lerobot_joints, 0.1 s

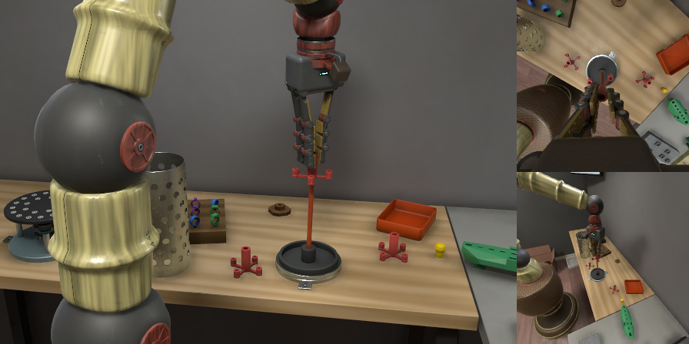R joints 39 2 15 93 0 69 -56, 439 -325 234, 0 -1 -100, 31 -95 1, 15. Torso joints 124. Base. Camera -527 -82 606, 91 -14 -38, -15 -99 0
{"j1.pos": 38.5, "j2.pos": 2.3, "j3.pos": 15.1, "j4.pos": 93.0, "j5.pos": -0.1, "j6.pos": 69.0, "j7.pos": -56.4, "grip.pos": 12, "t1.pos": 123.6, "forward.pos": 0.0, "left.pos": 0.0, "turn_left.pos": 0.0}

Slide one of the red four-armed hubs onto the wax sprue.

{"j1.pos": 38.5, "j2.pos": 2.3, "j3.pos": 15.3, "j4.pos": 93.3, "j5.pos": -0.1, "j6.pos": 68.5, "j7.pos": -56.4, "grip.pos": 7, "t1.pos": 123.5, "forward.pos": -0.1, "left.pos": 0.0, "turn_left.pos": 0.0}
